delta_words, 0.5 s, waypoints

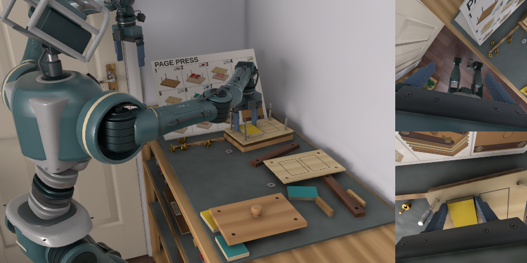R 149 648 1405, 1 100 -1, 90 0 43, 62. L -251 398 1444, 0 100 0, 73 0 -69, 110. Base. Camera 708, -2 43 90, 100 4 0

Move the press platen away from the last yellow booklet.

R left 1 up 38 near 21 tipaway 0 close 16 B500500500
